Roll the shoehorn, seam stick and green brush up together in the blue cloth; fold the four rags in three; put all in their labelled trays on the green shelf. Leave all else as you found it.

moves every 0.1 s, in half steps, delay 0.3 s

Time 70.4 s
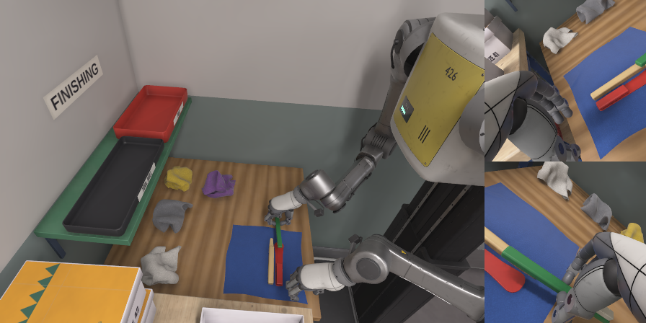C541 R543704402500600500400500501003t517537622i519565623m507548570r490545562e636647455 L555690338500600500600500492040t514477634i525421636m506421636r488421631e656633293

R496502431499504502500e483500438
R496502431499506502500e481498440
R496504433e472498452
R497502459500502500500e474500475
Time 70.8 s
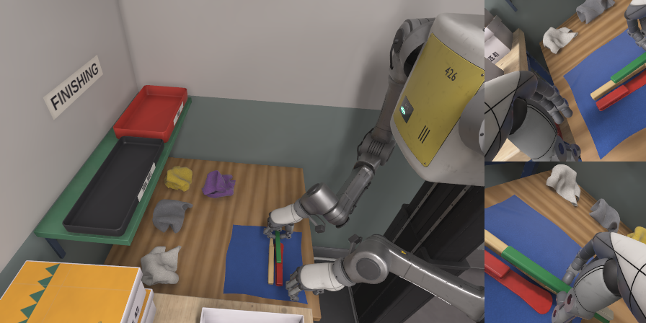C541 R542705389500600500400500505003t517537622i519565623m507548570r490545562e631648445 L555690338500600500600500492040t514477634i525421636m506421636r488421631e656633293

Re488500493
R502498501
hold
hold
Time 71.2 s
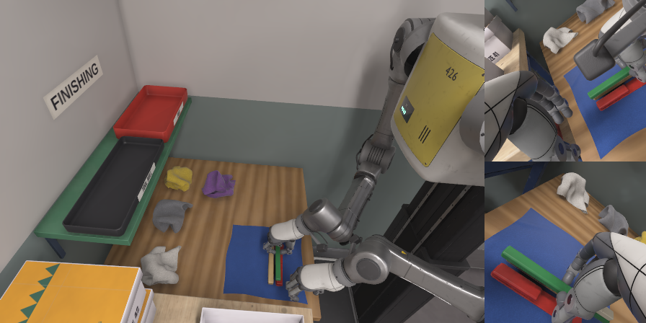C541 R540706375500600500400500509003t517537622i519565623m507548570r490545562e626648436 L555690337500600500600500492040t514477634i525421636m506421636r488421631e656633293

hold
Rt500504499r499501499
R502498504
hold
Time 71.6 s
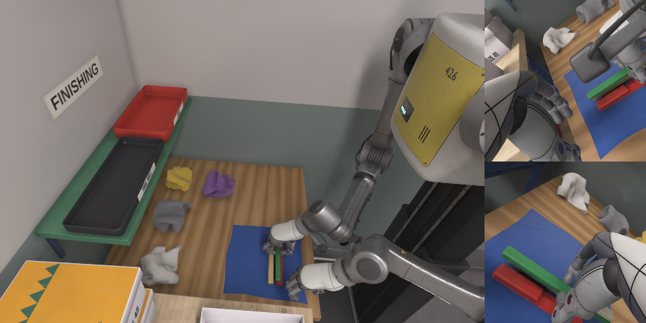C541 R540706374500600500400500509003t517537622i519565623m507548570r490545562e626648436 L555690338500600500600500492040t514477634i525421636m506421636r488421631e656633293

R503498502
hold
hold
R502506501500502500500
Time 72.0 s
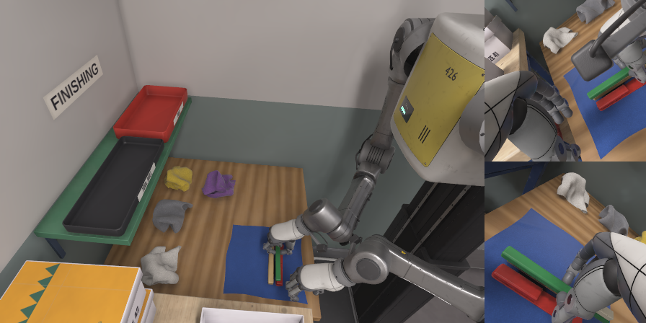C541 R540706374500600500400500509003t517537622i519565623m507548570r489546561e626648436 L555690337500600500600500492040t514477634i525421636m506421636r488421631e656633293

R504516501
R504518501
R504514501
R502510501
R502508501
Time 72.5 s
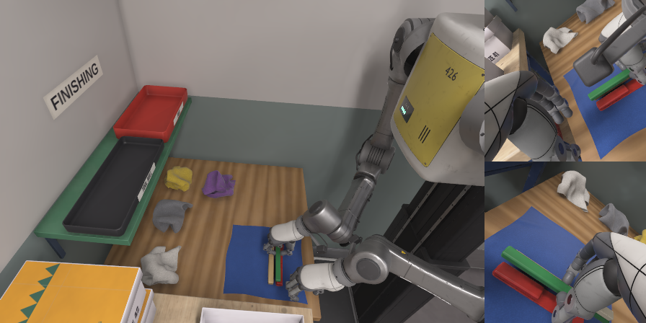C541 R541707374500600500400500510003t517537622i519565623m507548570r489546561e626648436 L555690337500600500600500492040t514477634i525421636m506421636r488421631e656633293

R502506501
R502506501
hold
hold
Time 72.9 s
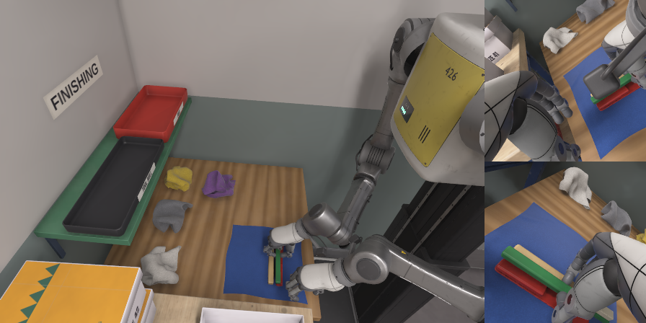C541 R541710374500600500400500510003t517537622i519565623m507548570r489546561e626648435 L555690337500600500600500492040t514477634i525421636m506421636r488421631e656633293

hold
hold
Rt500502499i500497499
Rt500499500i500499500
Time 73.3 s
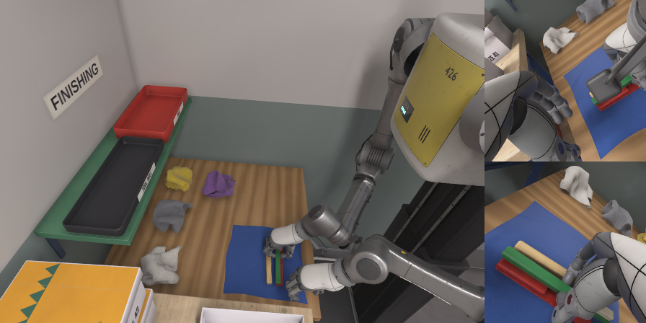C541 R541711374500600500400500510003t517537622i519565623m507548570r489546561e626648435 L555690337500600500600500492040t514477634i525421636m506421636r488421631e656633293

Ri500501500
hold
Rt500499500i500501500
Ri500501500
Rt499495500i499505500m500500501
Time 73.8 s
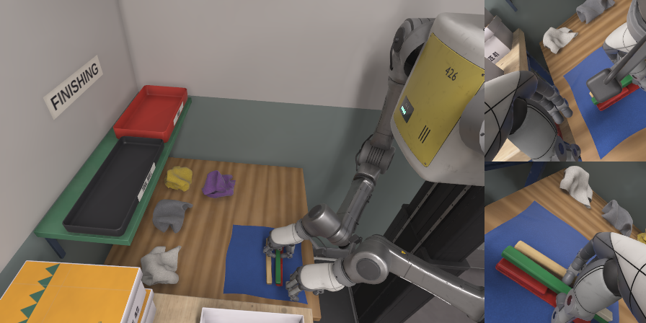C541 R541711374500600500400500510006t517535622i519566624m507548570r489546561e626648435 L555690337500600500600500492040t514477634i525421636m506421636r488421631e656633293

Rt499495500m500499505r500498505
Rm500500506r500499506
Rm500500506r500499506
Rm500500505r501499505
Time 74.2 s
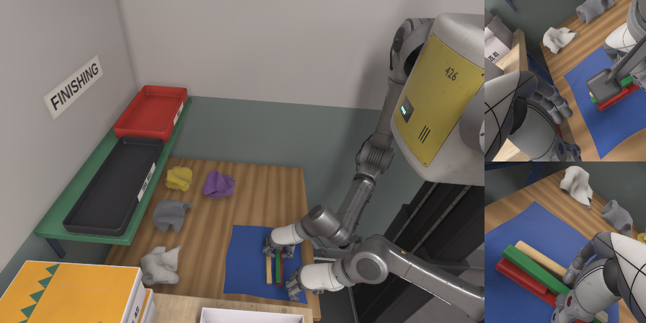C541 R541711374500600500400500510010t517532622i518569624m507548570r489546561e626648435 L555690337500600500600500492040t514477634i525421636m506421636r488421631e656633293

Rm500499504
R502492501m500500502r500499502
R502484501m500500501r500500501
R502474501
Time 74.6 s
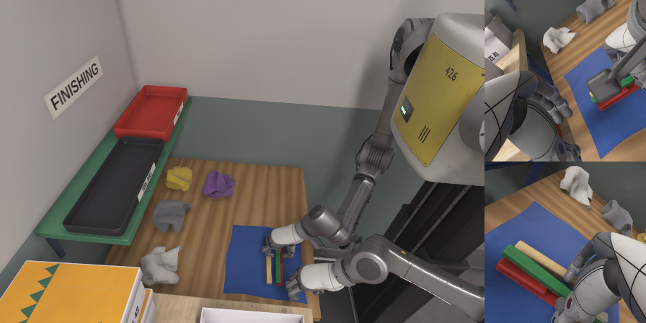C541 R541711374500600500400500510013t516530622i518571624m507547578r489544570e626648435 L555690337500600500600500492040t514477634i525421636m506421636r488421631e656633293

R503468502
R503468505500498500500e503502510
R507472511500492500500
R514476521500486500500
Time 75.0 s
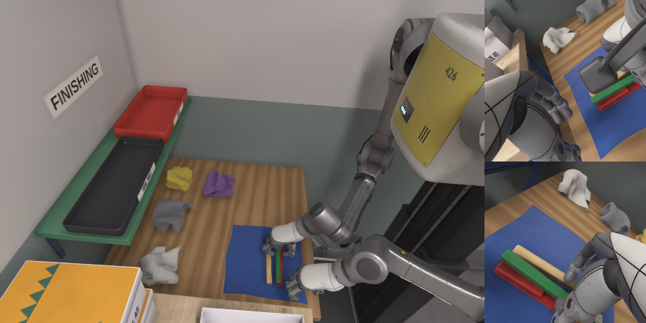C541 R541707374500600500400500510013t516530622i518571624m507547580r489543571e627648435 L555690337500600500600500492040t514477634i525421636m506421636r488421631e656633293

R524478531500484500500
R534482544500484500500
R542484553500484500500
R547484563500484500500
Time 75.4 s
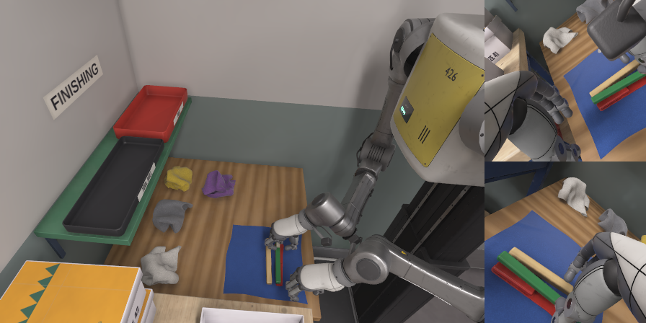C541 R543702377500600500400500503013t516530622i518571624m507547580r489543571e628648439 L555690337500600500600500492040t514477634i525421636m506421636r488421631e656633293

R551488568500484500500e539486589
R541492558500488500500
R522496530
hold
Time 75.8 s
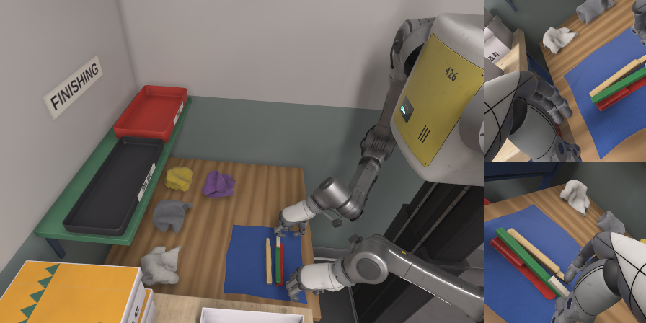C541 R552698388500600500400500491013t516530622i518571624m507547580r489543571e635647453 L555690337500600500600500492040t514477634i525421636m506421636r488421631e656633293

R500500500
hold
hold
Ri500501500
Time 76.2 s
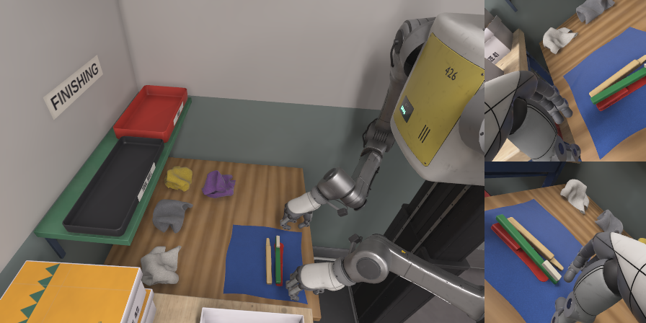C541 R556697394500600500401500487013t516530622i518571624m507547580r489543571e640645463 L555690338500600500600500492040t514477634i525421636m506421636r488421631e656633293

Rt499497503i500505504m499500505r500500501
Rt497487510i500517511m499502521r500498514
Rt494472512i502530512m498523545r498511542
Rt494468507i505531505m500557547r498542556
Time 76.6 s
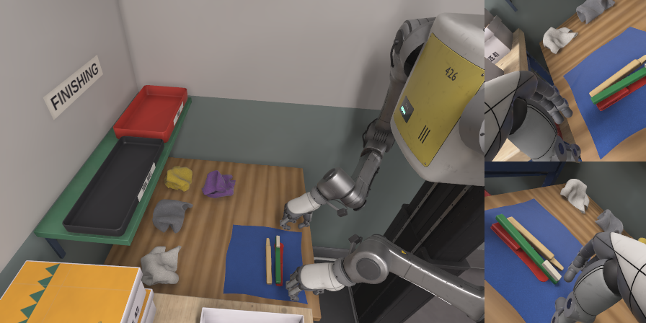C541 R556698394500600500401500487014t516530622i518572624m507547580r489543571e640645463 L555690338500600500600500492040t514477634i525421636m506421636r488421631e656633293

Rt496475500i506517500m501555530r498567541
Ri505509498m502538509r501556516
Rt499494498m501517500r502524501
Rr501510499
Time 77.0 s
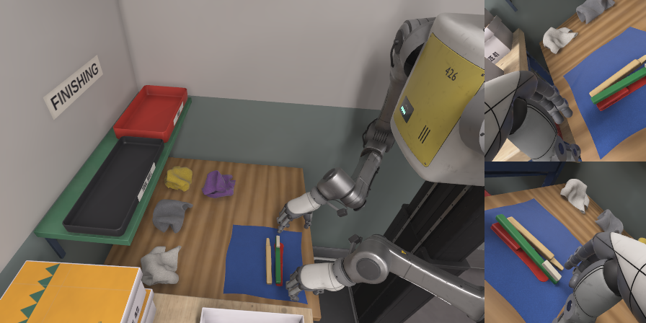C541 R556698394500600500401500487081t510498635i521606636m505585633r487569626e640645463 L555690338500600500600500492040t514477634i525421636m506421636r488421631e656633293

Rt500499500
Rt501505501i500496501m500498500r500500499 L502500501t500498500i500502500m500503500r500502500
R503502500t501509501i500493501m500494500r500493499 L501506506t501494500i500506500m500506500r500505500
R504506501500502500500t502511500i500490500m500491500r500490500 L500514510500502500500r500505500
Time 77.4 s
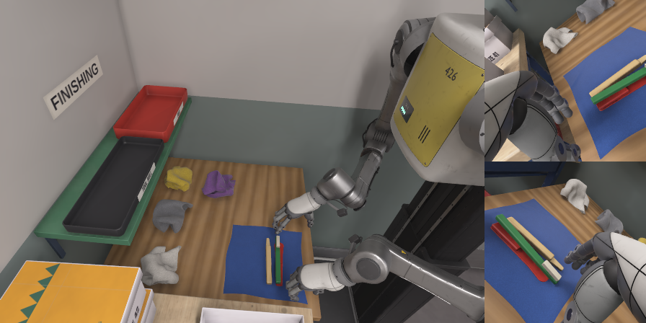C541 R556698394500600500401500487104t509490633i525612635m507611635r489609632e640645463 L555690338500600500600500492040t514477634i525421636m506421636r488421631e656633293

R506508502t502510500i500490500m500490500r500490500 L499516512t501495500i500505500m500505500r500505500
R505508504500504500500t502510500i500490500m500490500r500490500 L499516512500502503500t500499500i500502500m500502500r500504500
R505508504t502510500i500490500m500490500r500490500 L500516510500502503500t500495499i500504499m500503499
R504508501499504502500t502511500i500490500m500489500r500490500 L500518510t500499500i500501500m500501500
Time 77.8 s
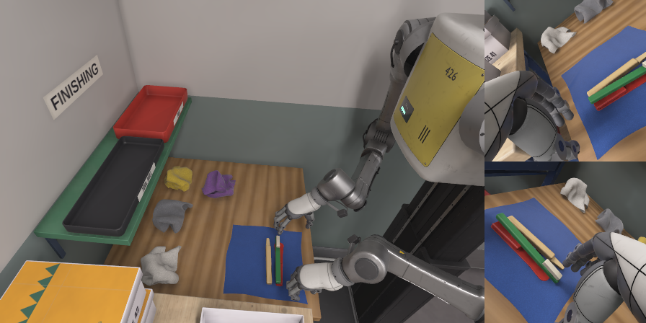C541 R556698394500600500401500488090t510499634i525604636m507606635r489605631e640645462 L555692338501600500600499491030t515472634i525426636m506426636r488425631e656633294

R504508501499504502500t502511500i500490500m500489500r500489500 L500518510500502500500t500498500i500502500m500502500
R504506501502504501500t502511501i500490500m500489500r500489500 L499516512500504500500t500501500i500499500m500499500
R506506502502504501500t502509501i500489500m500489500r500489500 L499516512
R504508501500504500500t501509500i500489500m500489500r500489500 L500516510t500501500m500499500
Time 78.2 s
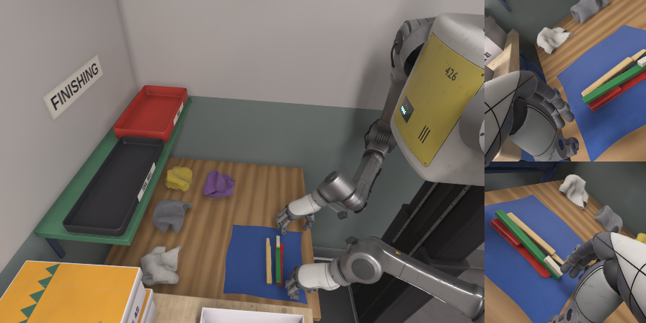C541 R557700394499600500400499491061t512513634i525589636m507591635r489590631e641645462 L554696341499600500599501490023t515469634i525430635m506430635r488429631e656634296

R503508502t501509500i500494500m500490500r500495500 L500518510502502501500
R506508502499504502500t501503500i500494500m500495500r500495500 L500518510
R506508502t501503500m500496500r500496500 L499518512499502502500
R504508501500504500500t500503499i500496499m500499499 L500516510499502502500
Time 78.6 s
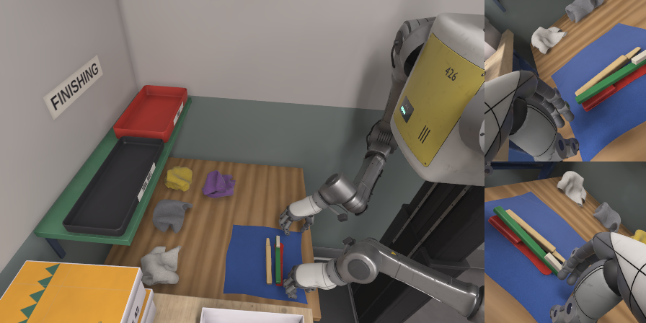C541 R558702395499600500400499493038t514524634i525577636m507578635r489577631e643645460 L554699343500600500599500488024t515469634i525429635m506429635r488429631e654635297

R503506502500504500500t501507498i500495498m500497499 L500516510
R504506501t500499500i500499500m500501500 L500516510502502501500
Rt500502500i500499500m500499500 L499510507
Rt500504499i500498500m500499500
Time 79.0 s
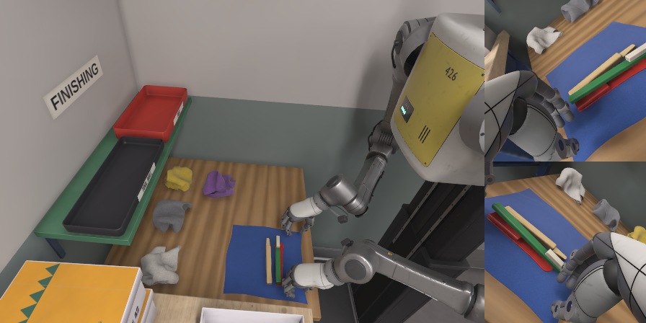C541 R558704395499600500400499496026t515530634i525571636m506572635r489572631e644645460 L554703345499600500599501486024t515470634i525429635m506429635r488429631e654636299

Rt500505499
Rt499497501i500502501m500500501
hold
Rt499496501
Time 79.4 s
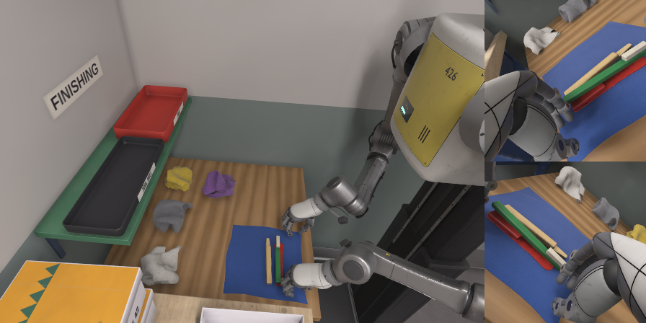C541 R559705395499600500400499497018t516534633i525567635m506570635r489571631e645645459 L554706346498600501599502486024t515470634i525429635m506429635r488429631e653637301

Ri500501500
L500498500
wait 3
R503512500 L502508501
R504524501 L504518501
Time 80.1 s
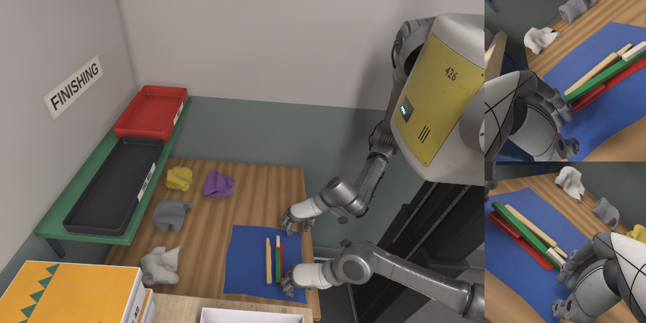C541 R559704395499600500400499497024t515531634i525570636m506571636r489571631e645645459 L553706346498600501599502486024t515470634i525429635m506429635r488429631e653637300

R504526501 L504522501
R504522501 L504518501
R503516500 L503514500
R502512501e496500502 L503510500
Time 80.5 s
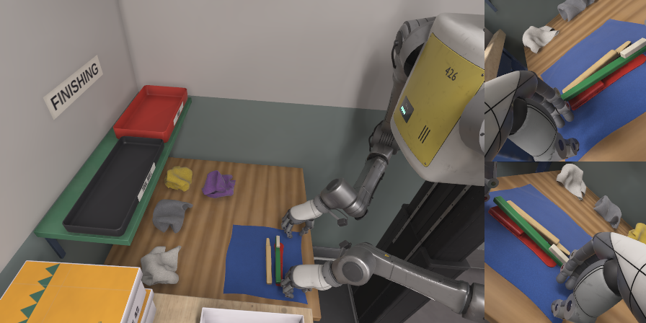C541 R559707395499600500400499497024t515531634i525570636m506571636r489571631e645645459 L554707346498600501599502486024t515470634i525429635m506429635r488429631e653637301

R502508501e495500503 L502508501
R502506501e496500502
Re498500499 L500502500
L500500500
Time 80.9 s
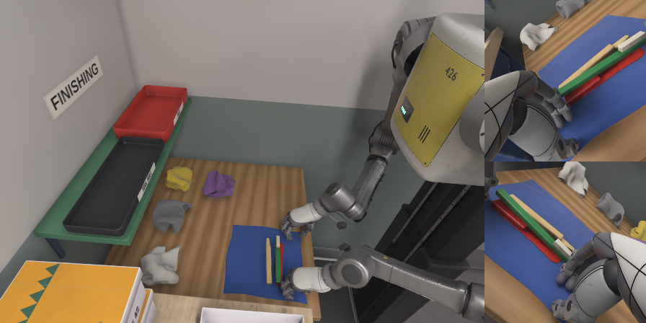C541 R560711395499600500400499497024t515531634i525570636m506571636r489571631e645645459 L554711346498600501599502485024t515470634i525429635m506429635r488429631e654637302

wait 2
R500502500 L502500501
R500504500t500502500i500498500m500498500r500498500 L502502501t500499500i500501500m500502500r500502500
Rt500505499i500497499m500498499r500495500 Lt500500501i500499500m500501500r500503500
Rt501516496i499491497m500495498r500493500 L500502500t501490498i499505499m500503499r500505500
Rt502525491i499487495m500493497 Lt502479494i499511497m500506498
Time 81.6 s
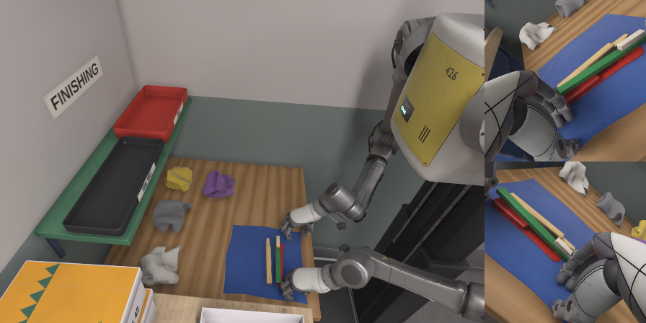C541 R560712395499600500400499497024t515531634i525570636m506571636r489571631e644645459 L554712346498600501599502486024t515470634i525429635m506429635r488429631e654637303

Rt502522492i499489496m500494498 Lt503473490i499515495m500508497r500503500
Rt500510496i499494499r500498500 L499500502t501481493m500507498r500503500
Rt497484505i501508503m500505502r500504500 Lt499493497i499506498r500503500
Rt497486506i501505503m500502503r500502500 Lt500490496i498509498m500503500r500503500
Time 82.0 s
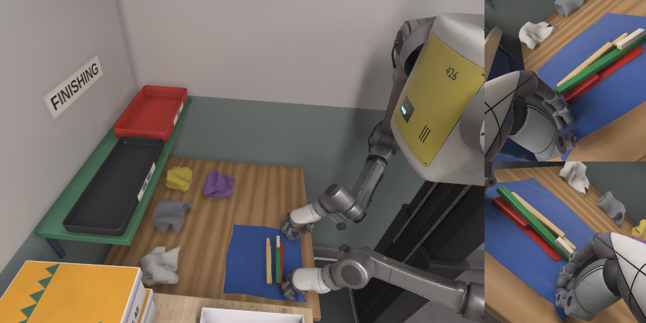C541 R560712395499600500400499497000t519549629i524560632m506564633r489564631e644645459 L554712346498600501599502485003t518455631i524437633m506434634r488434631e653637303

Rt498491504i501505502m500502502r500499500 Lt500489495i498510497m500503499
Rt500506499i500498500m500498500r500495500 Lt500489496i499510497m500503500r500503500
Rt501515495i499491497m500495498r500494500 Lt499493498i500508498m500501500
Rt502522491i498487495m500493497 Lt500488495i499512496m500503499r500502500
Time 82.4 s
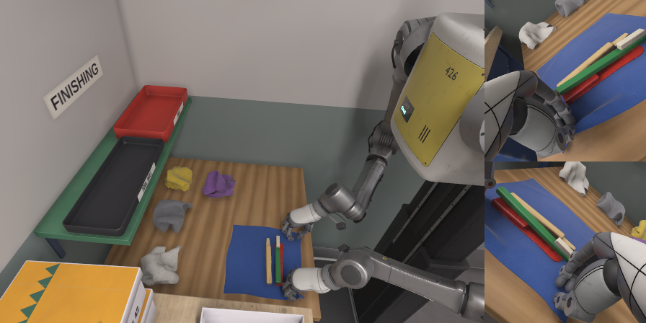C541 R560712395499600500400499497009t517540633i525564635m506565635r489566631e644645459 L554712346498600501599502486000t519451630i524438634m506440633r488438632e653637303

Rt501518492i498489496m500494498 Lt501486494i498513496m500505499r500502500
Rt501515493m500496499r500499500 Lt501485493i498513495r500502500
Rt501515493i499489496r500499500 Lt501485493i498513495r500502500
Rt501515493i499488495m500497499r500499500 Lt501486494i498514495m500505498r500502500
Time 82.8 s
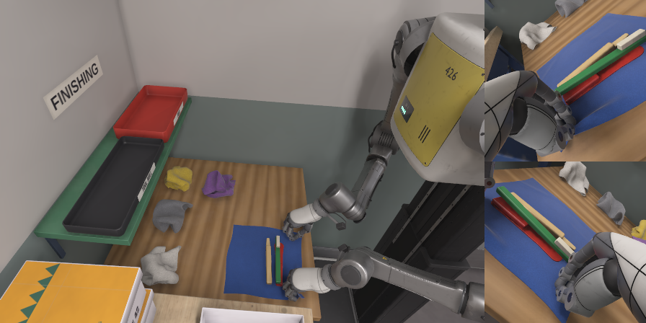C541 R560712395499600500400499497000t519550630i524560634m507559633r489560631e644645459 L554712346498600501599502486000t519450630i525439634m506441633r488440632e653637303

Rt498491504i501501501m500502502r500497500 Lt500487494
Rt499493504i500499501m500499502r500495500 Lt500487494i498514494m500506497
Rt499495503r500495500 Lt501486494i498514494r500502500
Rt500501502i500498501m500497501r500495500 Lt501486494
